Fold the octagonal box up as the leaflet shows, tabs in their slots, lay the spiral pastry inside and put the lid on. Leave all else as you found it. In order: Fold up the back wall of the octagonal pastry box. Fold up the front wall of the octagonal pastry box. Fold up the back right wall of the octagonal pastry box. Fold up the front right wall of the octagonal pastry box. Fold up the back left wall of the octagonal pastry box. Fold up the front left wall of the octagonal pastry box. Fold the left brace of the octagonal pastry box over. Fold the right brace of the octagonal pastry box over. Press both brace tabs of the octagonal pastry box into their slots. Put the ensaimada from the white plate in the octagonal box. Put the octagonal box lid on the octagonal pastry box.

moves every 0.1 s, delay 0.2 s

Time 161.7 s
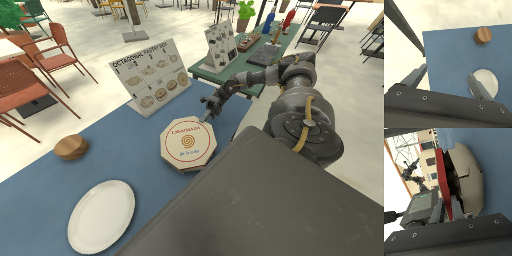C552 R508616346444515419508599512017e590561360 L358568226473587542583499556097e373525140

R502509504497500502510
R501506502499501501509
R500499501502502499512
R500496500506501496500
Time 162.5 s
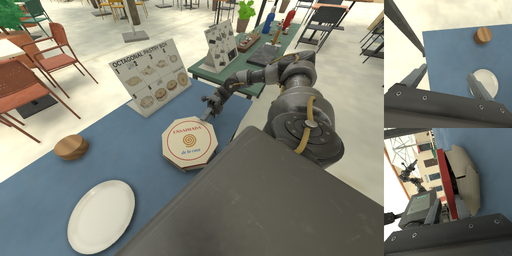C552 R509617348444520420512598517032e590560361 L358568226473587542583499556097e373525140

R502512500511500492500
R501514500508500494500
R500514501506500495500
R501510503504500497500
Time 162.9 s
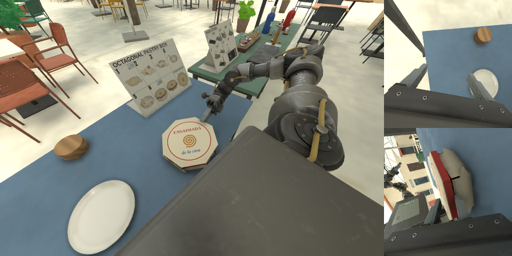C552 R510620349447540425523592533032e591555360 L358568226473587542583499556097e373525140

R504505505502500499513
R509497512
R513488518500500500533
R516473522
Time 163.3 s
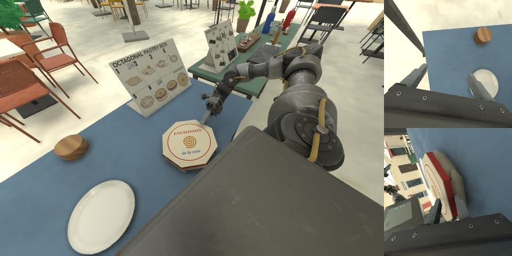C552 R511624350449547428527588538032e591555360 L358568226473587542583499556097e373525140

R516461523500499499530
R514451521501499499500
R511449516503500498516
R507458509503500498500
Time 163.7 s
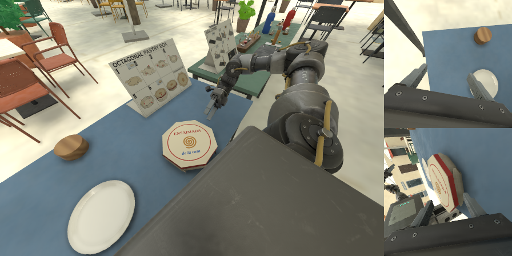C552 R517615358449547428527588538079e591552360 L358568226473587542583500556097e373525140

R503470503502499498500
R500484500
hold
hold
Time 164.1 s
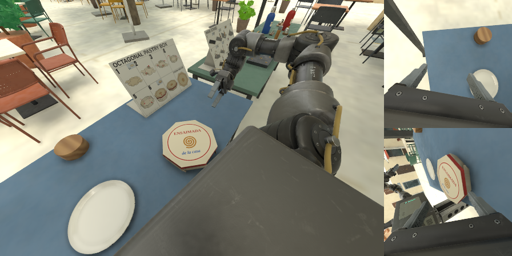C552 R520598363450551430530586542095e591546360 L358568226473587542583499556097e373525140

hold
R501500500
hold
hold
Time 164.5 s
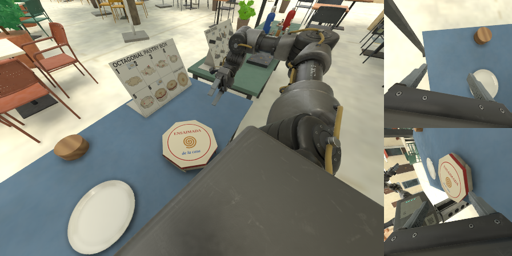C552 R520597362451551430530586542095e591545360 L358568226473587542583499556097e373525140

hold
hold
hold
hold
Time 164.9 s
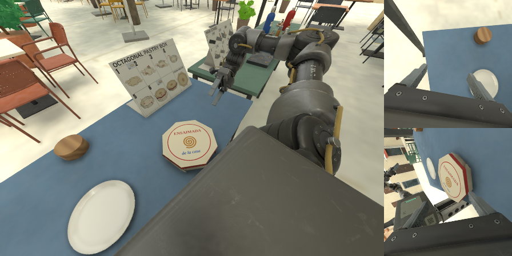C552 R520597363451551430530586542095e590545360 L358568226473587542583499556097e373525140

hold
hold
hold
hold
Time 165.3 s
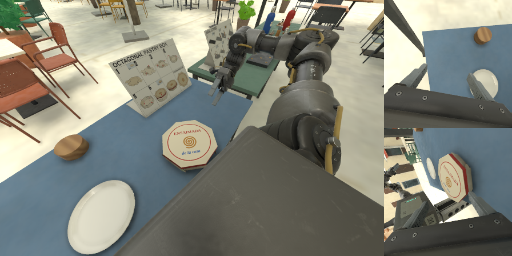C552 R520597363451551430530586542095e590545360 L358568226473587542583499556097e373525140

done
